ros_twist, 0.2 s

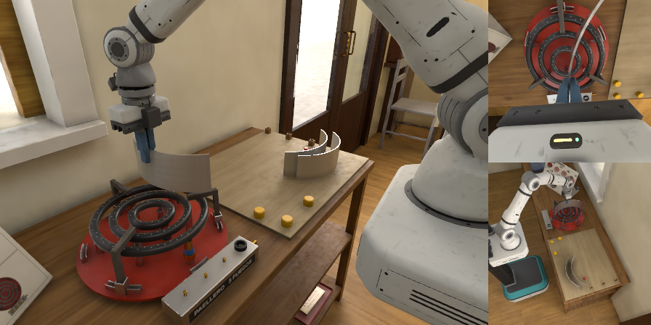R 617 230 242, 0 -1 -100, -3 -100 1, 3. Base. Camera 96 593 535, 52 -72 -46, -81 -59 0

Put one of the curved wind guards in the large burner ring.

twist: {linear: {x: 0.137, y: 0.265, z: 0.000}, angular: {x: 0.00, y: 0.00, z: -0.77}}
gripper: {position: 0.000}
cmd_vel: {linear: {x: 0.000, y: 0.000}, angular: {z: 0.00}}
